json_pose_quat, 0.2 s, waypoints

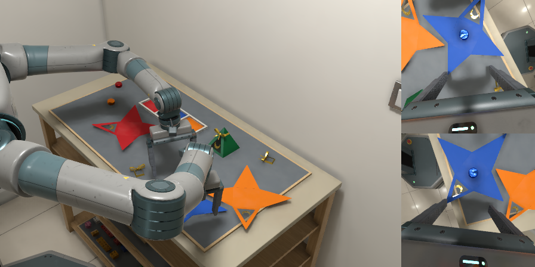R 541 -303 65, 0 11 -99, 99 -12 -2, 128. L 570 -81 65, 1 -12 -99, -99 11 -3, 128. Base. Camera 148 -1164 1115, 34 71 -61, 91 -42 2
{"right": {"position": [0.541, -0.303, 0.065], "rotation": [0.043, -0.746, -0.663, -0.035], "gripper": 0.128}, "left": {"position": [0.570, -0.081, 0.065], "rotation": [0.034, 0.664, -0.745, 0.048], "gripper": 0.128}, "base": [0.000, 0.000, 0.000]}

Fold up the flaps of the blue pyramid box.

{"right": {"position": [0.566, -0.307, 0.062], "rotation": [0.051, -0.675, -0.735, -0.048]}, "left": {"position": [0.545, -0.079, 0.063], "rotation": [0.046, 0.738, -0.671, 0.055]}}
